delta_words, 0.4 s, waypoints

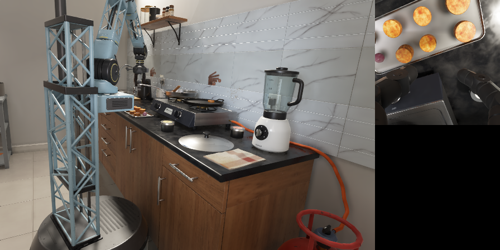R -354 155 1793, 1 100 1, -16 -1 99, 58, tips 0 -42 176, 30 125 157, 0 39 178, -30 125 157. Base. Camera 1157, 2 23 97, 100 -7 0

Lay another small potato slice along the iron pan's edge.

R left 3 down 106 near 25 cw 5 tipleft 1 open 1t500500500m500500501 B500500500
